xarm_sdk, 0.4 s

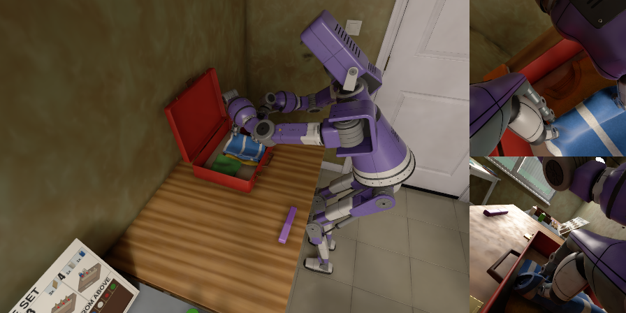R 449 6 100, 1 41 -91, 3 91 41, 4, tips 14 30 124, 23 47 125, 5 50 127, -13 47 122. L 580 -19 101, 1 40 -91, 4 91 40, 2, tips 15 -30 125, 22 -46 124, 2 -48 125, -13 -47 121. Base. Camera 151 1078 1009, 28 -68 -67, -94 -35 -3
right.set_servo_cartesian([448.9, 6.1, 100.5, 156.0, -0.1, 178.1])
right.set_gripper_position(34)
right.move_thumb(13.7, 29.6, 124.0)
right.move_index(23.3, 47.3, 124.8)
right.move_middle(4.8, 49.6, 126.9)
right.move_ring(-12.5, 47.2, 121.9)
left.set_servo_cartesian([579.7, -19.3, 101.0, 156.2, -0.3, 177.5])
left.set_gripper_position(14)
left.move_thumb(15.5, -30.4, 125.1)
left.move_index(21.9, -46.5, 124.4)
left.move_middle(2.5, -47.6, 125.5)
left.move_ring(-12.5, -47.1, 121.3)
base.move(0.0, 0.0, 0.0)

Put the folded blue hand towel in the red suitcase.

right.set_servo_cartesian([447.8, -20.7, 84.1, 157.8, -0.3, 178.1])
right.set_gripper_position(0)
right.move_thumb(17.1, 54.3, 115.4)
right.move_index(19.0, 34.2, 118.6)
right.move_middle(4.4, 40.1, 121.3)
right.move_ring(-12.5, 47.8, 121.8)
left.set_servo_cartesian([578.5, -46.8, 83.5, 157.9, -0.1, 177.5])
left.set_gripper_position(0)
left.move_thumb(17.5, -58.3, 115.0)
left.move_index(19.1, -34.0, 118.8)
left.move_middle(4.4, -40.1, 121.6)
left.move_ring(-12.5, -47.5, 121.7)
base.move(0.1, 0.2, 0.0)
